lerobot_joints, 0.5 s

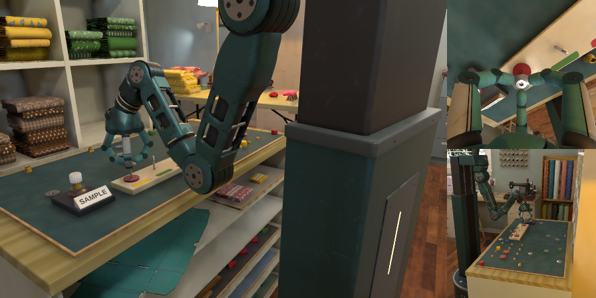R joints -9 15 129 16 -106 165, 439 85 848, 0 0 -100, -84 -54 0, 27, tips 0 -22 136, 19 11 136, -19 11 136. Torso joints 576. Base. Camera -282 418 1145, 69 -65 -32, -68 -73 -1
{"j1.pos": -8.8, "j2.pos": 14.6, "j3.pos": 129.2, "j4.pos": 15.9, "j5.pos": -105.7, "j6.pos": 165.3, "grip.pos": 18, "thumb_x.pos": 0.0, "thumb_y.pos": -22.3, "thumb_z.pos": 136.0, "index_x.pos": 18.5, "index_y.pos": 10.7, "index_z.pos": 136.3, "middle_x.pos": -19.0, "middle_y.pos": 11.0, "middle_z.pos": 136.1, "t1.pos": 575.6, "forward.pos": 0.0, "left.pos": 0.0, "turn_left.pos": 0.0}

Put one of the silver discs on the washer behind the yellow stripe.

{"j1.pos": -8.8, "j2.pos": 11.3, "j3.pos": 126.7, "j4.pos": 15.5, "j5.pos": -100.2, "j6.pos": 163.7, "grip.pos": 8, "thumb_x.pos": 0.0, "thumb_y.pos": -18.9, "thumb_z.pos": 133.5, "index_x.pos": 11.7, "index_y.pos": 6.8, "index_z.pos": 132.3, "middle_x.pos": -12.1, "middle_y.pos": 7.1, "middle_z.pos": 132.2, "t1.pos": 575.6, "forward.pos": 0.0, "left.pos": 0.0, "turn_left.pos": 0.0}
